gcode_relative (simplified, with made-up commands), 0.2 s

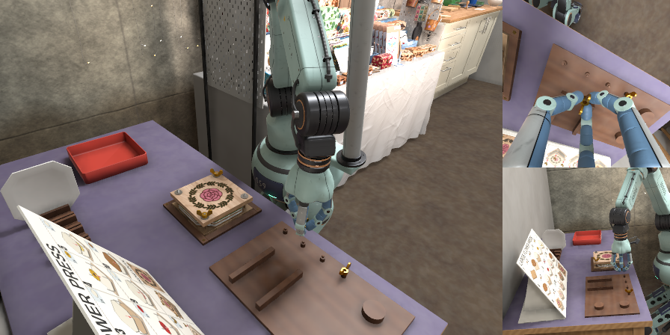R 266 346 88, 0 -1 -100, 5 100 -1, 9, tips 0 -13 146, 9 6 146, -11 7 146. Base. Camera 690 650 560, -56 -62 -54, -75 66 1

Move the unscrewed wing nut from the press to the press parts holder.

G91 G1 X-12.0 Y30.9 Z-16.4 A0.1 B-0.1 C1.5 S0.0
